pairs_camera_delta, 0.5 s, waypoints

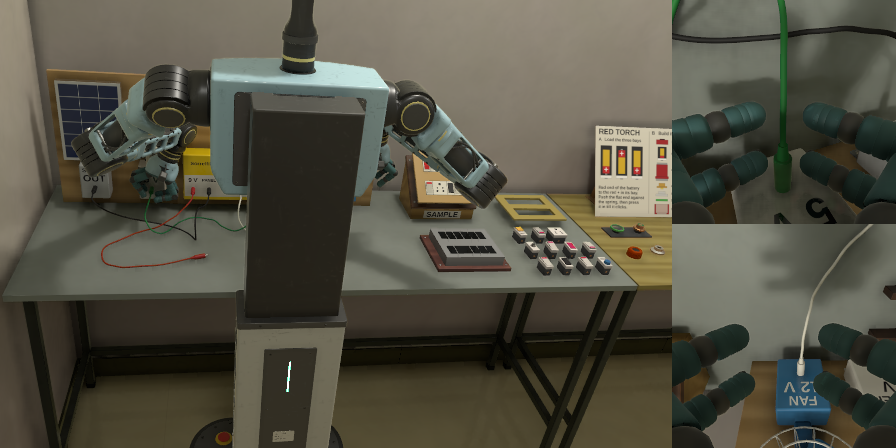R 85 -108 1630, -12 77 63, -98 0 -19, 39, tips 19 -28 112, 19 28 112, -19 28 112, -19 -28 112. L -515 -68 1665, -48 81 34, -86 -35 -37, 20, tips 19 18 109, 19 -18 109, -19 -18 109, -19 18 109. Base. Camera 874, 10 -87 -49

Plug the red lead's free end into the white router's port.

R: position x=+0 y=+0 z=+0 grip=+1 thumb thumb_x=+0 thumb_y=+0 thumb_z=+0 index index_x=+0 index_y=+1 index_z=+0 middle middle_x=+0 middle_y=+0 middle_z=+0 ring ring_x=+0 ring_y=+0 ring_z=+0 | L: position x=+34 y=-1 z=-38 rotation rx=+5.0 ry=+8.1 rz=-0.3 grip=-1 thumb thumb_x=+0 thumb_y=+0 thumb_z=+0 index index_x=+0 index_y=+0 index_z=+0 middle middle_x=+0 middle_y=+0 middle_z=+0 ring ring_x=+0 ring_y=+0 ring_z=+0 | base forward=+0 left=+0 turn_left=+0.0
